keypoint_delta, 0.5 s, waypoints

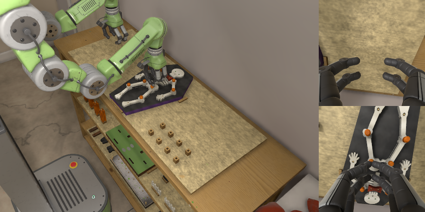R -6 808 929, 0 100 0, -73 0 68, 0, tips 18 -7 147, 18 7 147, -18 6 147, -18 -9 147. L -202 791 1207, 1 100 0, -70 0 71, 50, tips 18 33 132, 18 -33 132, -18 -33 132, -18 33 132. Base. Camera 893, 1 72 69, 100 -2 0

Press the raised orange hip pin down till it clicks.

R500513499t500509497i500488495m500489495r500511496 L500500500496500503503500496t500500500i500500500m500500500r500500500 B500500500
